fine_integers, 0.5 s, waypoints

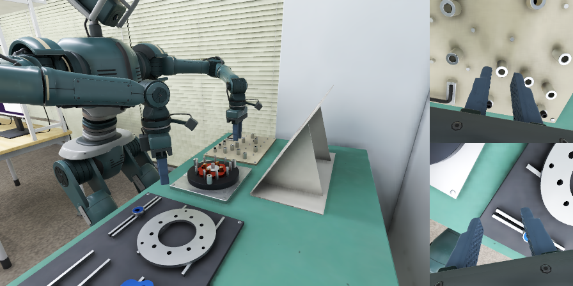R 407 -172 82, 0 0 -100, 72 -69 0, 47. L 432 272 48, 0 0 -100, 0 -100 0, 25. Base. Camera 780 -574 363, -44 82 -35, 89 46 -3
40743,-17159,8181,-28889,-12313,-8,4739,43250,27195,4773,-31406,28,51,2463,0,0,0

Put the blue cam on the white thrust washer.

38305,-24731,5233,-28845,-12351,49,4739,43264,27187,4818,-31434,29,70,2463,11,41,0
